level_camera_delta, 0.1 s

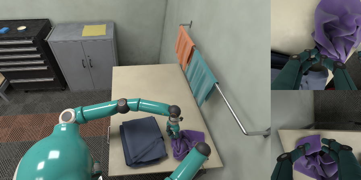R 354 945 293, 18 98 8, -98 19 -10, 29, tips 0 -24 145, 12 23 147, -12 22 147. L 239 942 448, 10 98 -16, 56 -19 -81, 0, tips 0 6 144, 12 -3 146, -12 3 144. Base. Camera 1802, 0 74 67, 100 0 0

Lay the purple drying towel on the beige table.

R501501501504518500499t500500501i500500500m500500500 L500500500t500481489i500516492m500511494 B500500500
